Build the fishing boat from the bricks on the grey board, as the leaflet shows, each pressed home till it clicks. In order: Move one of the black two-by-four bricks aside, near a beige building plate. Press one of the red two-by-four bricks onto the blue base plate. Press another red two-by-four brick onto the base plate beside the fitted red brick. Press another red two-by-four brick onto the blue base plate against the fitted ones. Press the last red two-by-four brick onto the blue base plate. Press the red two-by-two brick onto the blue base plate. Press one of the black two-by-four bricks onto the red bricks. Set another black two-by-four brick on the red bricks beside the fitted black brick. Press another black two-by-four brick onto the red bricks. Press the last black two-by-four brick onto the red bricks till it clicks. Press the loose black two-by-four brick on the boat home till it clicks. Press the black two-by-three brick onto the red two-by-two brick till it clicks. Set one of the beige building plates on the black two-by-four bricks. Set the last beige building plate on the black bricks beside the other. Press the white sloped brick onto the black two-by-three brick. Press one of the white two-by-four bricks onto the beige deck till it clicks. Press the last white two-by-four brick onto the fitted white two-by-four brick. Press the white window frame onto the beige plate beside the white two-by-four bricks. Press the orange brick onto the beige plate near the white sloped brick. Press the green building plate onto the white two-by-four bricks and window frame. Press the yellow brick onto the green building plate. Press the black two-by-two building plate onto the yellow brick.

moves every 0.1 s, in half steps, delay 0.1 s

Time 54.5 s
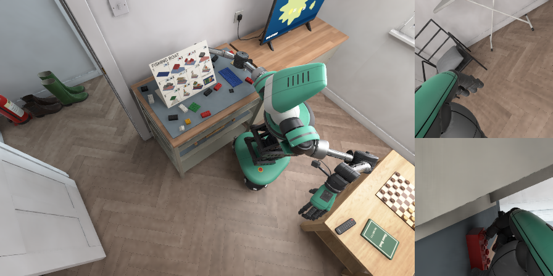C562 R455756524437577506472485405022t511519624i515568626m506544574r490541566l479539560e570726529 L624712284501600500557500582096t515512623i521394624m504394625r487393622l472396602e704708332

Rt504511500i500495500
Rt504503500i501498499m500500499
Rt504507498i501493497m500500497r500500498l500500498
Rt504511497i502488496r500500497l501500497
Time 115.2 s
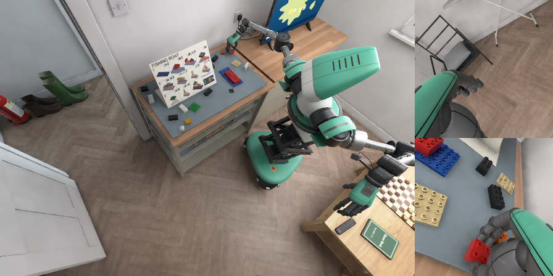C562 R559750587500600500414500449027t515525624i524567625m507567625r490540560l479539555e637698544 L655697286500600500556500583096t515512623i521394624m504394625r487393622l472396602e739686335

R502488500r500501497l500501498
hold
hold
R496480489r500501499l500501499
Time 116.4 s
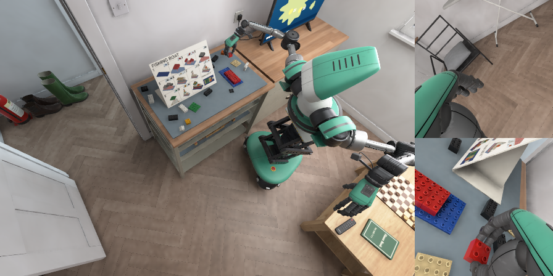C562 R551739553500600501417500445027t516525624i524567625m507567625r490542556l478542551e649694544 L655697286500600500556500583096t515512623i521394624m504394625r487393622l472396602e739686335

R473502397
R481514426498496500500
R489524457
R496518482
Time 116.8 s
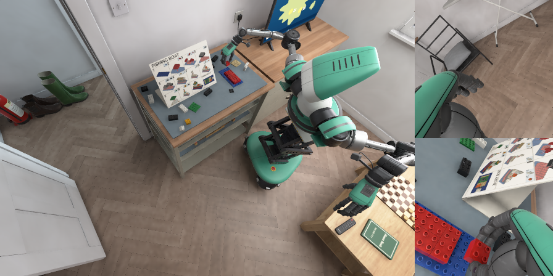C562 R547741534500600500419500442027t516525624i524567625m507567625r490542556l478542551e648693544 L655697286500600500556500583096t515512623i521394624m504394625r487393622l472396602e739686335

hold
R500500500
hold
R498500500500498498500t501516496i499492498m499492497
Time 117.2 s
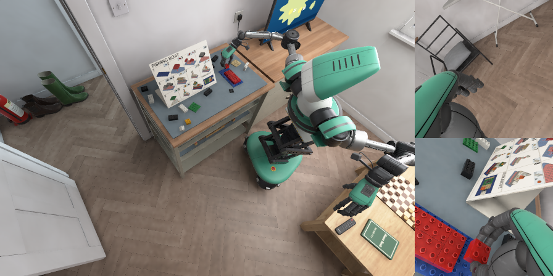C562 R547743533500600500419500442027t516525624i524567625m507567625r490542556l478542551e648693544 L655697286500600500556500583096t515512623i521394624m504394625r487393622l472396602e739686335

R495506503498498488500t502527491i498486496m499487495r500500501l501499501
R492514502497498478500t504537485i497482494m499482492
R494524501498498482500t504537484i497482494r500501500
R496532501t504537484i498480493m499480492l500500499
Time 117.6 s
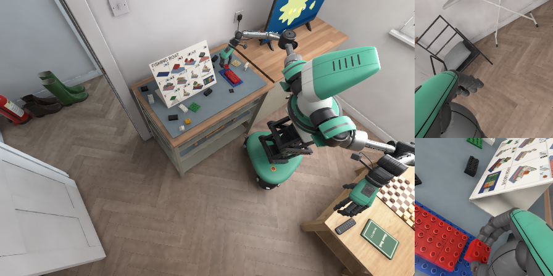C562 R546747533512599498420508440025t515527624i523567625m506567625r490543557l478541552e641694544 L654697286500600500556500583096t515512623i521394624m504394625r487393622l472396602e739686335

R500532502
R502526500r500500499
R502518500
R500512500
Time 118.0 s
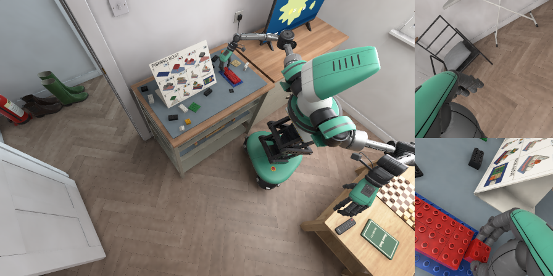C562 R546752533512599498420508440025t515526624i525567625m506567626r490543556l478541551e641694544 L655697286500600500556500583096t515512623i521394624m504394625r487393622l472396602e739686335

R500506500
hold
R504500499
R506500499
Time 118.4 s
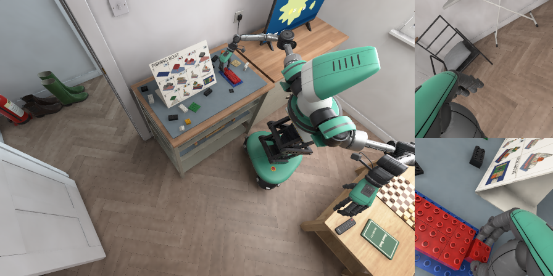C562 R546753533512599498420508440025t515526624i525567625m506567626r490543556l478541551e641694544 L655697286500600500556500583096t515512623i521394624m504394625r487393622l472396602e739686335

R508500498
R508500500
R508500500501500506500
R506500499502500512500
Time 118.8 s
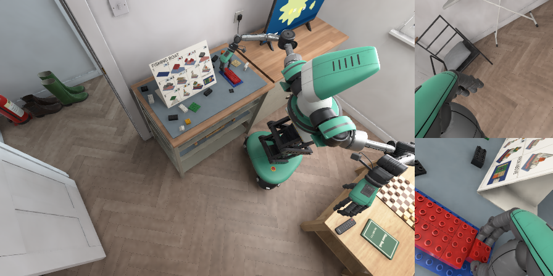C562 R547753533510600499420507440025t515526624i525567625m506567626r490543556l478541551e643693544 L655697286500600500556500583096t515512623i521394624m504394625r487393622l472396602e739686335

R506502499503500514500
R504506499503500514500
R502512500
R500520500
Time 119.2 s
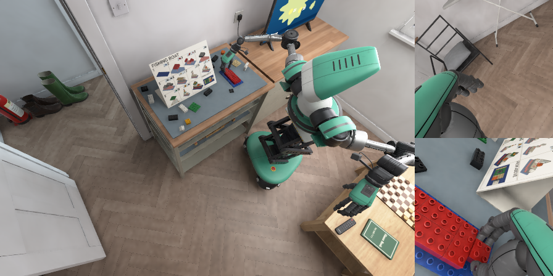C562 R548753533501600500419501441025t515526624i525567625m506567626r490543556l478541551e648693544 L655697286500600500556500583096t515512623i521394624m504394625r487393622l472396602e739686335

R500526500500498500500
R500528500
hold
R500526502
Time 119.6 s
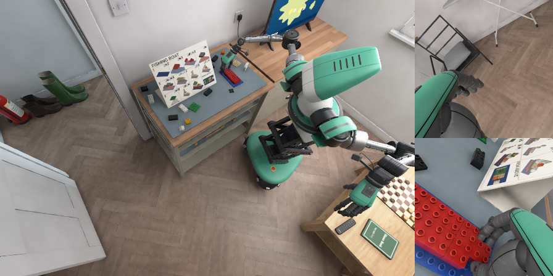C562 R548754533499600500420499441025t515526624i524566625m506566625r490543556l478541551e648693544 L655698286500600500556500583096t515512623i521394624m504394625r487393622l472396602e739686335

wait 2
R500516500500500498500
R500506500500500500500
R500502500
R500500500t503529490i497486496m500486494
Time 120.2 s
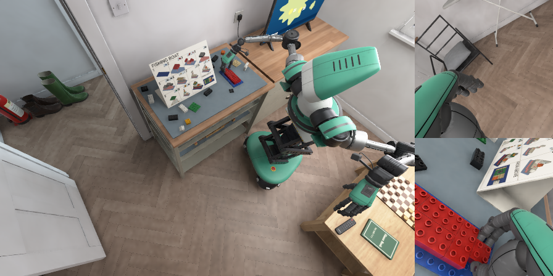C562 R548754533499600500420499441026t515526624i524566625m506566625r490543556l478541551e649693544 L655697286500600500556500583096t515512623i521394624m504394625r487393622l472396602e739686335

Rt501510498i499495499m500495498
Rt500499500i501500500m499500500
Rt500499500i501501500m499501500
Rt500499500i500502500m500502500
Rt500499500i500502500m500502500
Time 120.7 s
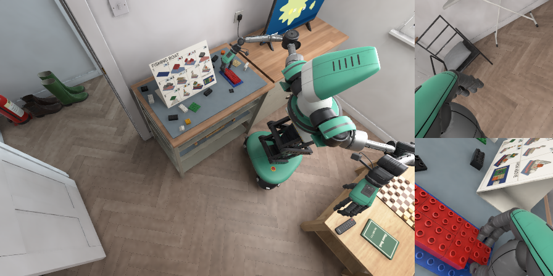C562 R548754533499600500420499441030t515523624i525568625m505568626r490543556l478541551e648693544 L655697286500600500556500583096t515512623i521394624m504394625r487393622l472396602e739686335

Rt500496500i500505500m500505500r500499501l500499501
Rt500497500i500505500m500504500r500499502l501498503
Rt500499500m501503500r500498506l501498505
Ri499502500r500499504
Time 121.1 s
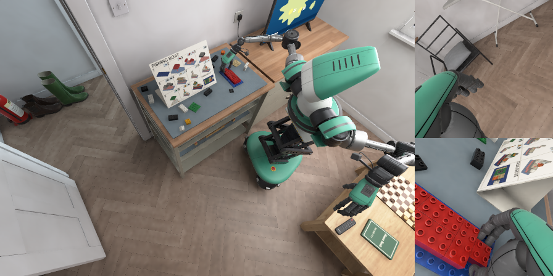C562 R548754533499600500420499441038t515520624i524573625m506572625r490541559l479539554e648693544 L655697286500600500556500583096t515512623i521394624m504394625r487393622l472396602e739686335

R500496500t500501500
R500478500500504500500r500498503l500501503
R497456505500510500500t500497500i500502500m500503500r500498503l500500504e510500500
R488442521500530500500t500494500i500504500m500506500r500499503l500500503
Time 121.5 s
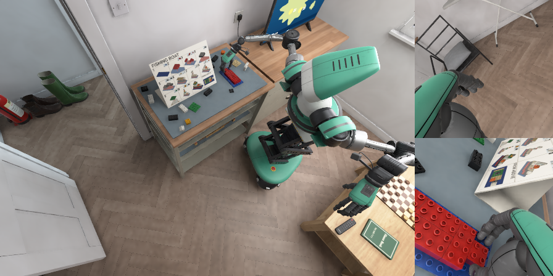C562 R547748533499600500416499446040t515519624i524575625m506574626r490539564l478539559e649693544 L655697286500600500556500583096t515512623i521394624m504394625r487393622l472396602e739685335

R476436540500554500500t500495500i500504500
R462452563500568500500r500501501
R452472582500572500500r500501501
R447488589500574500500r500501501
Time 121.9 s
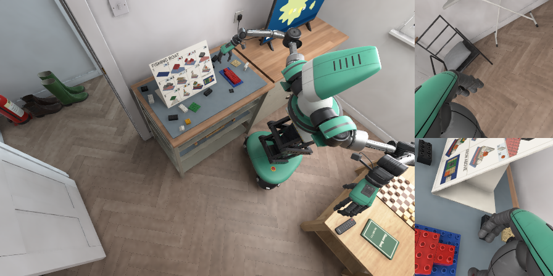C562 R538739548500600500400500493048t515516624i524578625m506578626r490540565l478539559e647689543 L655697286500600500556500583096t515512623i521394624m504394625r487393622l472396602e740685335

R447496589500576500500
R448500584500572502500
R455504577500566502500
R468514554502552502500
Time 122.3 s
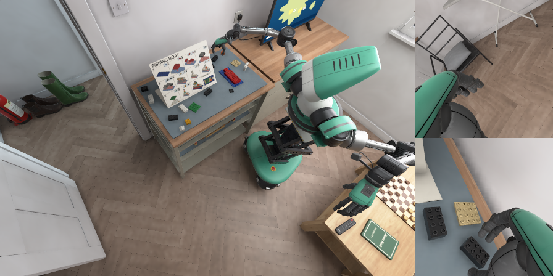C562 R529739564500600499407500538048t515515624i524578625m506578626r490540566l478539559e636689543 L655697286500600500556500583096t515512623i521394624m504394625r487393622l472396602e740685335

R482524530502538502500
R495520513502522500500
hold
hold
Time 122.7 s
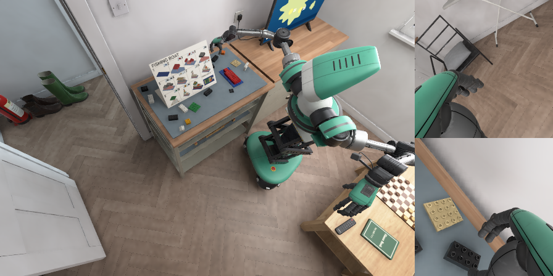C562 R527743568500600500416500554048t515515624i524578625m506578626r490540566l478539559e632690543 L655697286500600500556500583096t515512623i521394624m504394625r487393622l472396602e740685335

R500500498
R500502498
R497512496500498500500
R495524497500496502500
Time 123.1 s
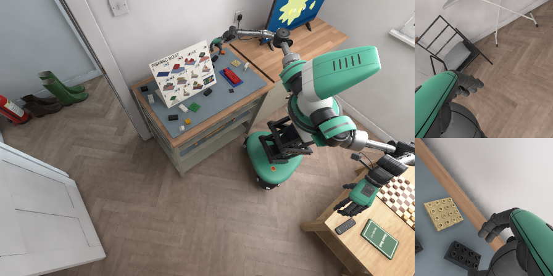C562 R526744567500600500416500554048t515515624i524578625m506578626r490540566l478539559e632690543 L655697286500600500556500583096t515512623i521394624m504394625r487393622l472396602e740685335

R495536495
R497544495500498500500
R499542496500498500500
R500534500
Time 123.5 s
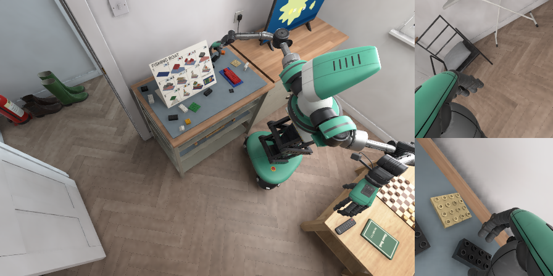C562 R526753566500600500415500552048t515515624i524578625m506578626r490540566l478539559e631691543 L655697286500600500556500583096t515512623i521394624m504394625r487393622l472396602e740685335

R500522500
R500512500
R500504500
hold
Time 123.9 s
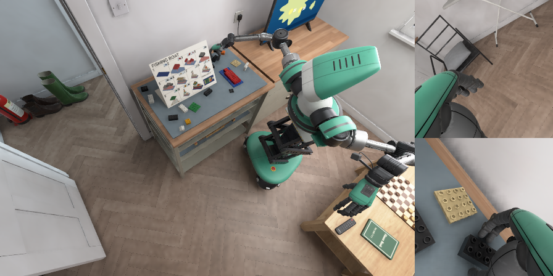C562 R526756566499600500415499552048t515515624i524578625m506578626r490540566l478539559e630692543 L655697286500600500556500583096t515512623i521394624m504394625r487393622l472396602e740685335

Rt500503500i500497500m500497500
Rt500508500i500492500m500491500
Rt500512500i500488500m500488500
Rt500511500i500489500m500487500
Rt500510500i500490500m500494500
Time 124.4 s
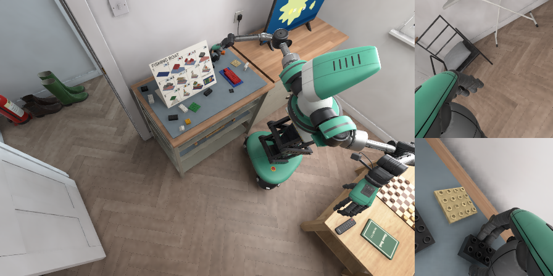C562 R526756566499600500415499552030t515524624i524569625m506569626r490540566l478539559e630692543 L655697286500600500556500583096t515512623i521394624m504394625r487393622l472396602e740685335

Rt500501500i500500499m500499499
Rt501507498i499499499m500497498r500500499l501500499
Rt501512496i499496498m500494497r500500497l501500497
Rt501513497i499495499
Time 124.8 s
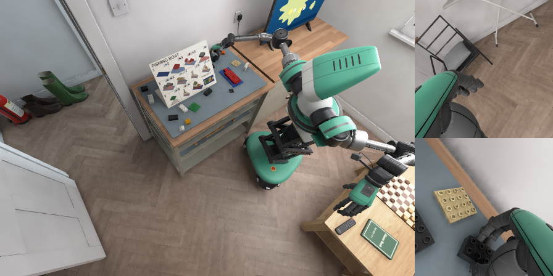C562 R526756566499600500415499552028t515525625i524568625m507568626r490540565l479539559e630692543 L655697286500600500556500583096t515512623i521394624m504394625r487393622l472396602e740685335

R500492500t501513497i499492499m499492498r500500497l501500497
R500482500r500500497
R502464500l500501498e504500501
R502454500m500493497r500500497l500500498e509504502
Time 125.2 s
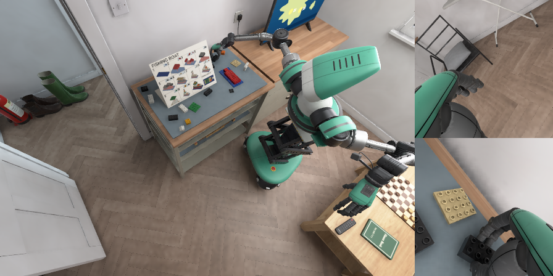C562 R526753566499600500415499552027t515525624i523567626m506567626r490540561l479539555e631691543 L655697286500600500556500583096t515512623i521394624m504394625r487393622l472396602e739685335

R500468500e504502501
Rr500501497l500501498
R500502500
hold
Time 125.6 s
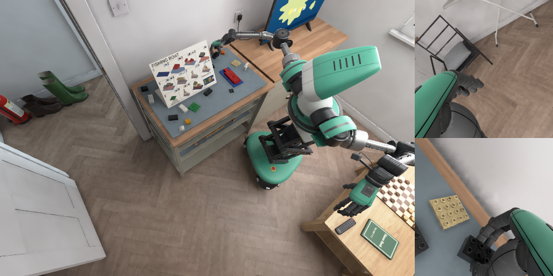C562 R526748566499600500415499552027t515525624i523567626m506567625r490541558l479540553e632692543 L655697286500600500556500583096t515512623i521394624m504394625r487393622l472396602e740685335

Rt500513497i500494498r499501499l500501499
hold
R505490495500496500500
R511472485500490500500r500501499l500500499
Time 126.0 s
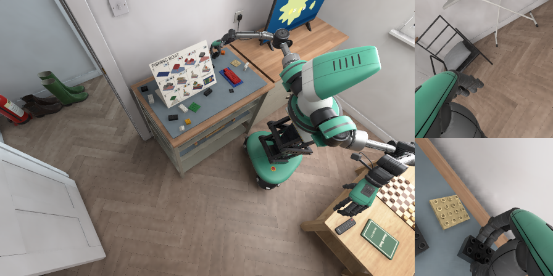C562 R526747566499600500414499551027t515525624i524567625m506567625r490542557l478542552e632691543 L655697286500600500556500583096t515512623i521394624m504394625r487393622l472396602e740685335

R526462466500478500500
R545464442500464500500
R563474420500454500500
R572486405500446498500
